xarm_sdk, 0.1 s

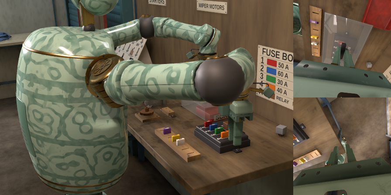R 380 -313 995, 0 1 -100, -21 -98 -1, 24. L 490 14 1012, 0 1 -100, 100 1 0, 11. Base. Camera -183 -1094 1444, 35 88 -32, 92 -38 -5
right.set_servo_cartesian([379.5, -312.6, 995.0, -179.3, 0.2, -12.0])
right.set_gripper_position(183)
left.set_servo_cartesian([489.8, 14.4, 1011.6, -179.7, -0.6, 90.5])
left.set_gripper_position(87)
base.move(0.0, 0.0, 0.0)

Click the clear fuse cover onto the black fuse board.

right.set_servo_cartesian([378.8, -314.7, 994.5, -179.7, 0.4, -11.9])
left.set_servo_cartesian([503.1, -31.0, 1006.1, -180.1, -0.3, 90.4])
left.set_gripper_position(0)
